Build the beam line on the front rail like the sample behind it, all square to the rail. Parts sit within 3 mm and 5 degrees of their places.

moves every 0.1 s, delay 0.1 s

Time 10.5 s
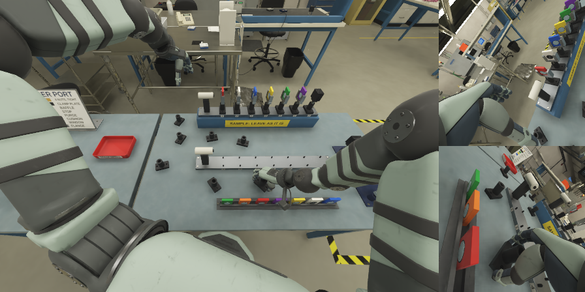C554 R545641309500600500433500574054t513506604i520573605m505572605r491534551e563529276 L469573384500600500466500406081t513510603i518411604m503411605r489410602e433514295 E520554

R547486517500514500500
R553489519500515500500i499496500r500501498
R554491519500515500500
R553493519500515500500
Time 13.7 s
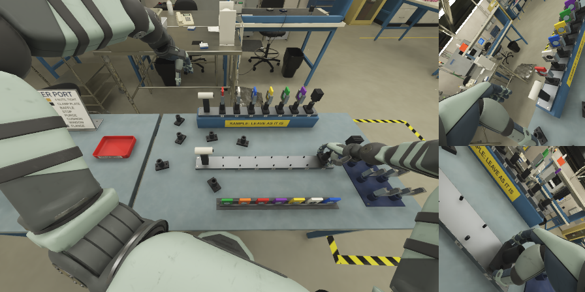C554 R617638337500600499497501600054t513506604i520572605m505572605r491536547e592542272 L469573384500600500466500406081t513510603i518411604m503411605r489410602e432514295 E520554

R499502499
hold
hold
hold
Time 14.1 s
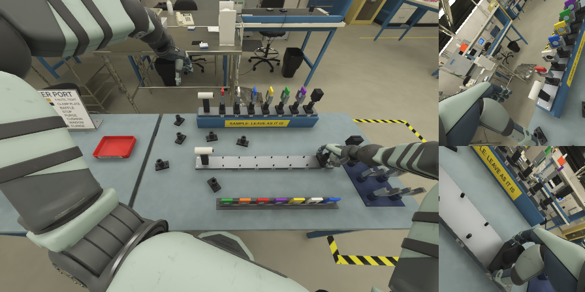C554 R617639337500600499497501600054t513506604i519572605m505572605r491536547e592542272 L469573384500600500466500406081t513510603i518411604m503411605r489410602e432514295 E520554

R500501499502500501500
R500503498503501502500t500509500i500497500m500495500
R500503498502501502500t500503500i500499500m500499500
Rt500499500i500501500m500501500
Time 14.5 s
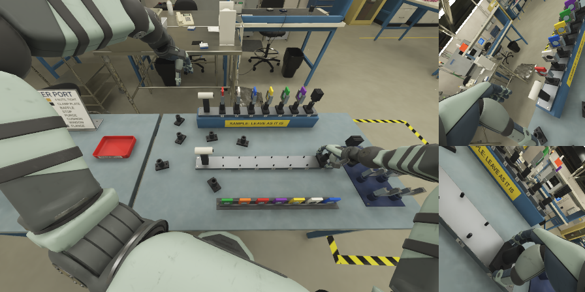C554 R617640337498600502498498600055t512505604i520572605m505572605r491536547e594543271 L469573384500600500466500406081t513510603i518411604m503411605r489410602e432514295 E520554

R499501499
Rt500499500i500501500m500501500
R500500499i500501500m500501500
Rt500497500i500503500m500503500
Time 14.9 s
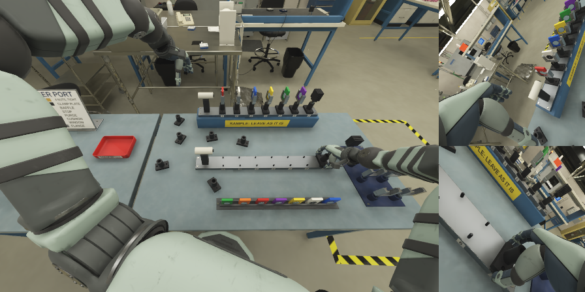C554 R617641337497600502498498600058t512503604i520574605m505574605r491536547e594543271 L469573384500600500466500406081t513510603i518411604m503411605r489410602e432514295 E520554

Rt501493500i500507500m500507500r500499502
Rt500493500i500507500m500508500r500498505
Rr500498506
Rt500499500r500499505
R500498499t500499500i500502500m500502500r500500504
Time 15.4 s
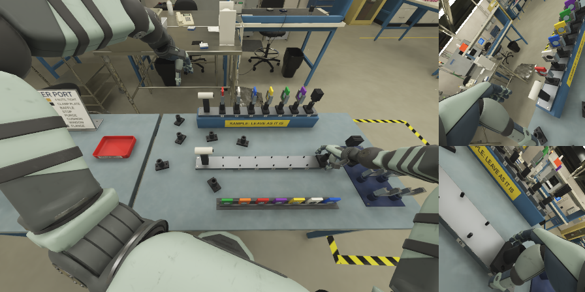C554 R617641337497600502498498600073t512496604i520581605m505582605r491534552e594543271 L469573384500600500466500406081t513510603i518411604m503411605r489410602e432514295 E520554

R499491499t500498500i500503500m500503500
R497485498
R487484496500498500500
R475485493500496500500
